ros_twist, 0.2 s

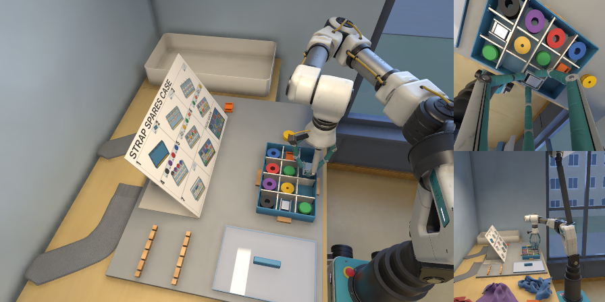R 337 -178 79, 0 0 -100, -2 -100 0, 28, tips 0 -17 198, 20 8 199, -21 9 199. Base. Camera 464 353 816, 14 -60 -79, -98 -18 -3

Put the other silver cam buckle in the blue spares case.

twist: {linear: {x: -0.004, y: -0.003, z: -0.056}, angular: {x: 0.01, y: 0.00, z: -0.13}}
gripper: {position: 0.013}
thumb: {thumb_x: 0.000, thumb_y: 0.000, thumb_z: 0.000}
index: {index_x: 0.000, index_y: 0.000, index_z: 0.000}
middle: {middle_x: 0.000, middle_y: 0.000, middle_z: 0.000}
cmd_vel: {linear: {x: 0.000, y: 0.000}, angular: {z: 0.00}}
